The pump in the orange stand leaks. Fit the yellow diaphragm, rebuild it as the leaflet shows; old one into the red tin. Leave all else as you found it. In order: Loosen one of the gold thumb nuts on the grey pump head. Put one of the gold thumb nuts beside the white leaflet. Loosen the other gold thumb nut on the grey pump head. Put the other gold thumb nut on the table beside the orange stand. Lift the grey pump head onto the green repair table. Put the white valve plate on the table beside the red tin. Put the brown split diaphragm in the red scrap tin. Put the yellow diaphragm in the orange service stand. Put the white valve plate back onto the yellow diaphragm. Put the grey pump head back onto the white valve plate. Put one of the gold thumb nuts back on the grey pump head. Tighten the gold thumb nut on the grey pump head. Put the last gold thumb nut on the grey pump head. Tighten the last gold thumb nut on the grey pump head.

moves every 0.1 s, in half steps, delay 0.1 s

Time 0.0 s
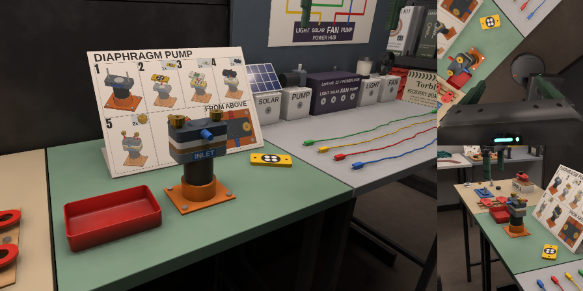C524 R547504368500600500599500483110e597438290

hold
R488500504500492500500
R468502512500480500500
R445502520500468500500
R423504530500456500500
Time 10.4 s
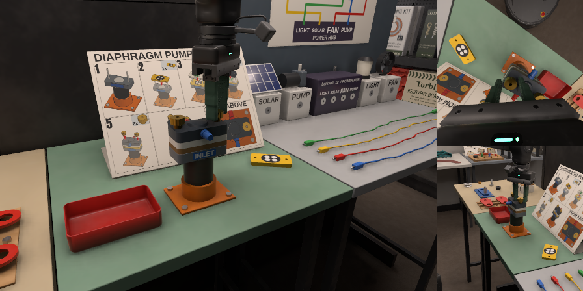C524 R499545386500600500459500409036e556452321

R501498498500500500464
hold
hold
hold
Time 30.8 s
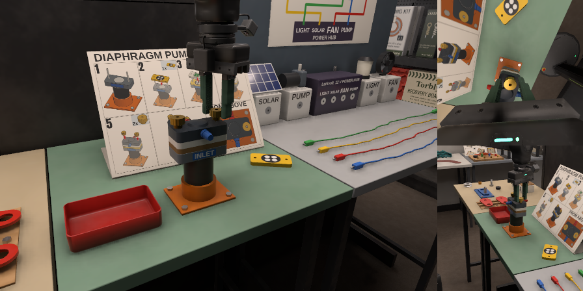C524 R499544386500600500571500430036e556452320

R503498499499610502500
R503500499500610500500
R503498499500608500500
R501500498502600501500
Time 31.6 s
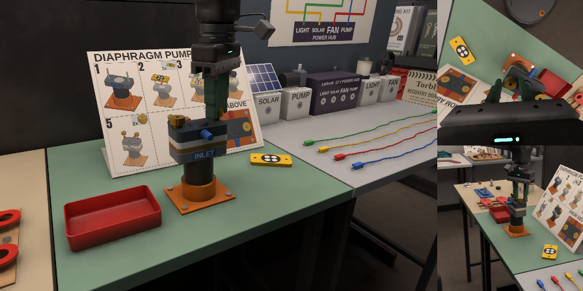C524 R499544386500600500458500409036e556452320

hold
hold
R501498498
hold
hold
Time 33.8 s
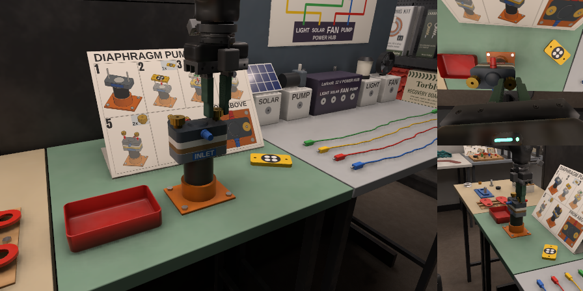C524 R498544386500600500574500567025e556452320

R504496498500390500500
R504496498500390500500
R506496499500392500500
R504496501500392500500
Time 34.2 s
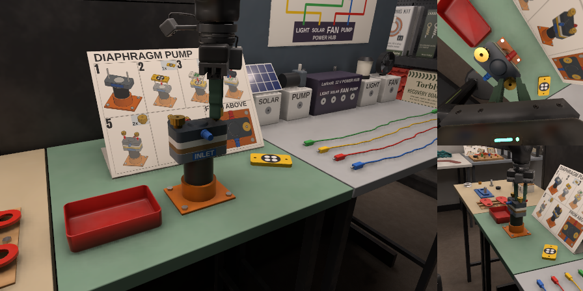C524 R498544385500600500500500600025e556452320

R504494501500392500500
R504494501500392500500
R504494501500390500500
R504494501500390500500
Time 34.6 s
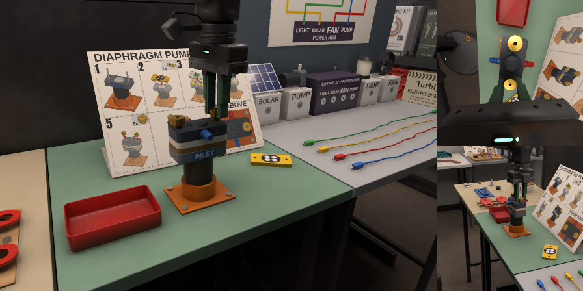C524 R498544385500600500426500567025e556452320

R504494501500392500500
R504494501500392500500
R504494501501392498500
R503496499501392498500
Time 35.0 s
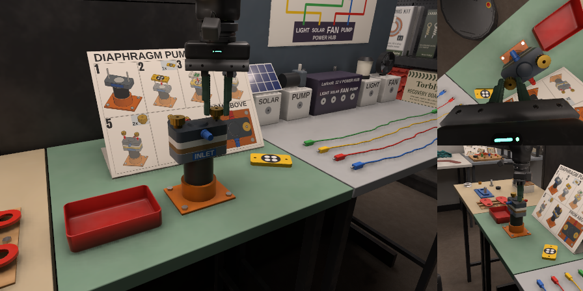C524 R499543385500600500400500491025e557452320

R503498499500398500500
R500498500499436502500
hold
hold
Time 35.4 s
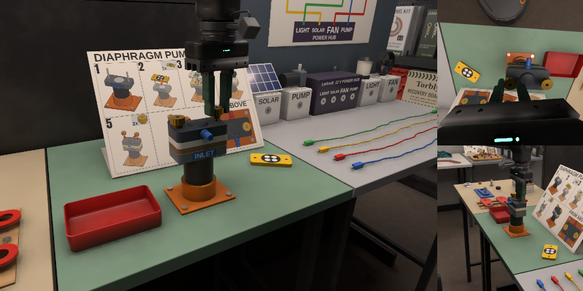C524 R499543386500600500423500437025e556452320

hold
R503490499
R503482499
R501482498
R501486498
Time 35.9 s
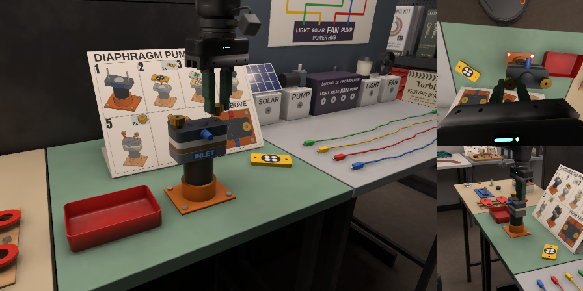C524 R499541386500600500422500437025e557452320

hold
R503496499
hold
hold
R502498511500518500500
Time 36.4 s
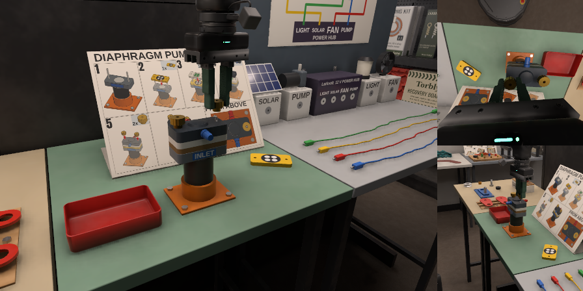C524 R499540386500600500422500437025e557452320

R503498527500540500500
R505500542500562500500
R505502552501578498500
R506504555503588499500
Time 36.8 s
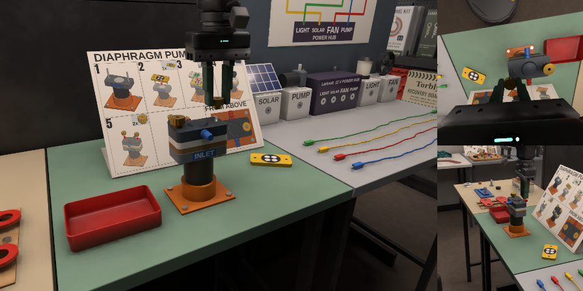C524 R499540391500600500408500461025e556454323

R504508554502592501500
R505512549502594501500
R504516547500594500500
R504520539500594500500
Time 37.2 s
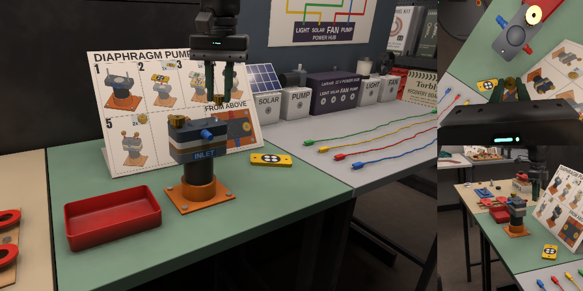C524 R500542403500600500404500529025e553458331

R505526535500594500500
R505534528502594501500
R502542521502592501500
R501548513500592500500
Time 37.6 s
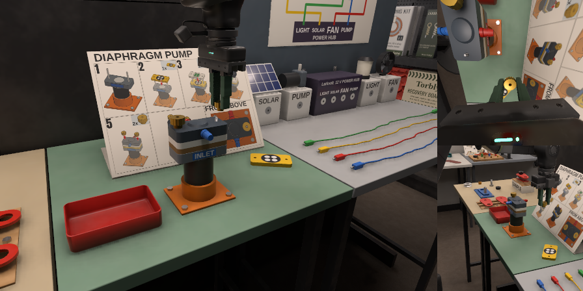C524 R500548411500600500448500585025e550463337

R501556506500594500500
R502558501500592500500
R502558497500588500500
R502554497502576501500
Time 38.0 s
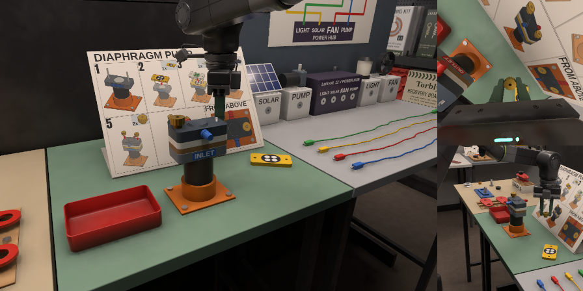C524 R500560414500600500515500599025e547468341

R502546497502562501500
R501536498500540500500
R501528498500520500500
R501516498
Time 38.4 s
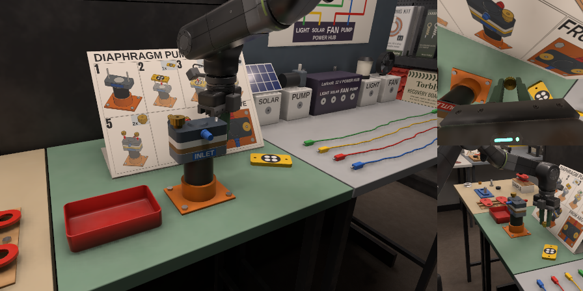C524 R500571413500600500558500581025e545471343

R501506498
R501502498
hold
hold
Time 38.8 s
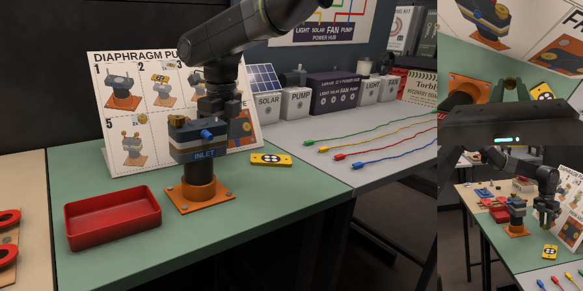C524 R500574413500600500561500579025e545472344

hold
R501518498
R501536498
R501540498
R502530497
